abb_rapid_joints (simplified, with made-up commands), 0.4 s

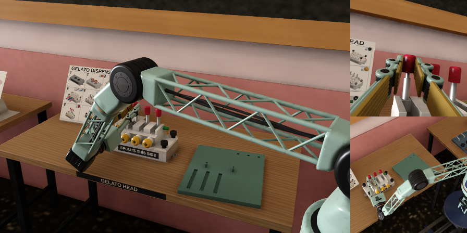R joints 14 81 66 -101 103 147, 878 -541 188, -20 -93 30, -98 20 -1, 23. Torso joints 229. Base. Camera 206 712 765, 32 -86 -40, -93 -36 2
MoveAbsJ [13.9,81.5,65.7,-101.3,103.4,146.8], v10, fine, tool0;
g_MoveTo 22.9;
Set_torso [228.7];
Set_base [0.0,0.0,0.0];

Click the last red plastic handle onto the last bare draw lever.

MoveAbsJ [14.0,81.0,67.1,-101.6,102.5,147.8], v20, fine, tool0;
g_MoveTo 13.5;
Set_base [0.0,-0.1,0.0];
